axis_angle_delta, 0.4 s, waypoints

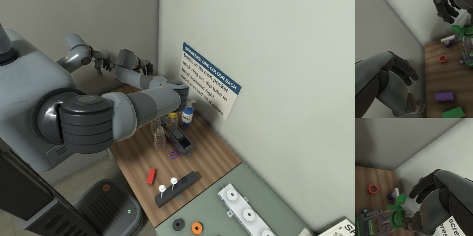R 573 137 229, 20 -17 -96, 89 44 11, 40, tips 17 18 124, 26 75 125, 6 75 125, -15 75 121. L 446 302 240, 0 1 -100, -98 -18 -1, 39, tips 17 -19 123, 26 -75 125, 6 -74 125, -15 -75 121. Base. Camera -6 -488 907, 54 35 -77, 63 -77 9

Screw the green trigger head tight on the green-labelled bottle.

right position: -0.6 -1.0 1.0; rotation: 0.71 -0.52 -0.47 22.4; gripper: 4.2; thumb: 0.0 -0.1 0.0; index: 0.0 0.1 0.0; middle: 0.0 0.1 0.0; ring: 0.0 0.1 0.0
left position: 0.0 0.0 0.0; gripper: 3.9; thumb: 0.0 0.0 0.0; index: 0.0 0.0 0.0; middle: 0.0 0.0 0.0; ring: 0.0 0.0 0.0
base: 0.0 0.0 0.0
